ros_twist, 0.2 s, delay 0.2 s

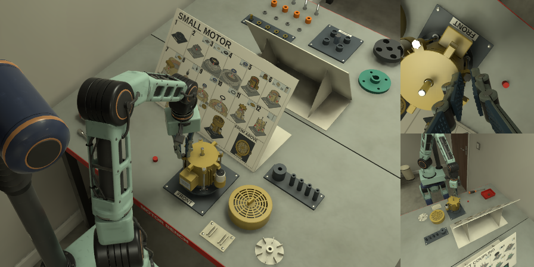R 419 179 179, 0 0 -100, -81 58 0, 14. Base. Camera -235 -498 1458, 45 42 -78, 69 -72 1

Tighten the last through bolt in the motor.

twist: {linear: {x: 0.000, y: 0.000, z: 0.000}, angular: {x: 0.01, y: 0.00, z: -0.03}}
gripper: {position: 0.024}
cmd_vel: {linear: {x: 0.000, y: 0.000}, angular: {z: 0.00}}
